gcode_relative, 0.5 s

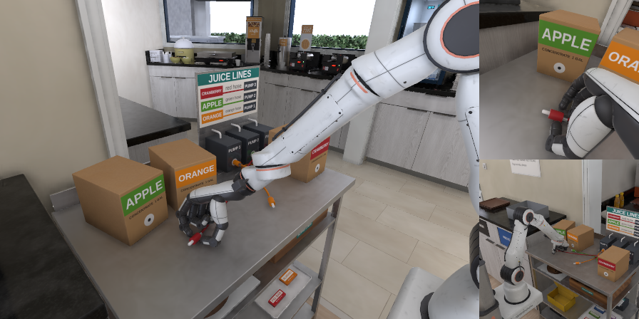R 625 200 -1, -4 41 -91, 98 21 5, 14, tips 25 42 154, 24 92 157, 9 62 105, -14 57 94, -30 55 85. Base. Camera 172 521 504, 62 -66 -44, -72 -69 2

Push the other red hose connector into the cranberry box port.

G91 G1 X-0.2 Y0.5 Z0.2 A0.0 B0.0 C0.0 S5.3
M100 (thumb) -0.1 6.0 -0.5
M100 (index) 1.1 -8.7 0.4
